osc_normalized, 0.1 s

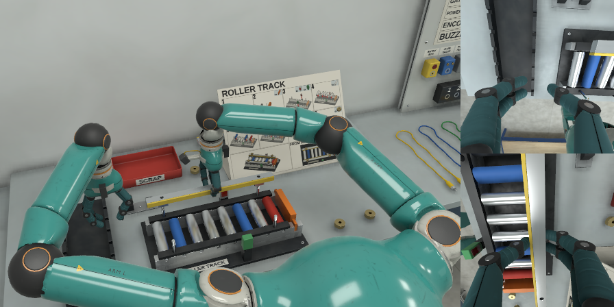R 513 126 134, 1 1 -100, 100 1 1, 19, tips 0 -18 145, 12 18 146, -12 18 146. L 447 403 172, 0 0 -100, 0 -100 0, 31, tips 0 25 145, 12 -24 147, -12 -24 147. Base. Camera -404 377 1003, 75 -25 -62, -31 -95 0

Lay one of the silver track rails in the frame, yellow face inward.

[-0.001, 0.001, -0.013, -0.003, 0.006, -0.004, 0.93, 0.000, 0.000, 0.000, 0.000, 0.000, 0.000, 0.000, 0.000, 0.000, 0.000, 0.000, 0.000, 0.000, 0.000, 0.000, 0.50, 0.000, 0.000, 0.000, 0.000, 0.000, 0.000, 0.000, 0.000, 0.000, 0.000, 0.000, 0.000]
